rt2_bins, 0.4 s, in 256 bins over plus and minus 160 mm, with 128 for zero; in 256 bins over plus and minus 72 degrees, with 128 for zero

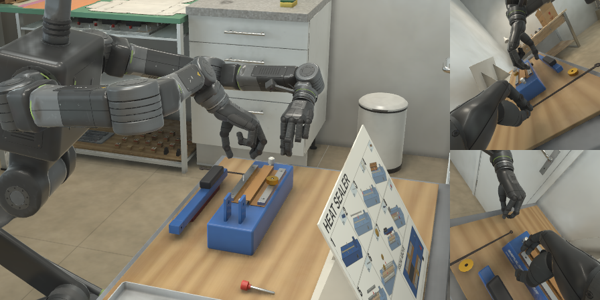R 506 -14 113, 0 -1 -100, 97 26 0, 39, tips 15 20 124, 24 74 125, 6 74 125, -10 40 64, -22 39 58. L 603 119 68, -7 -37 -93, 15 91 -38, 0, tips 13 -42 124, 24 -47 125, 6 -53 125, -10 -42 60, -22 -41 54. Base. Camera 735 -1506 753, -16 91 -39, 98 17 -1

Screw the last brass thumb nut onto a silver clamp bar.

0 107 152 120 128 128 157 151 128 128 128 128 128 128 128 128 128 128 128 130 129 128 129 128 128 128 128 128 128 255 128 128 128 128 128 128 128 128 128 128 128 128 128 128 128 128 128 128
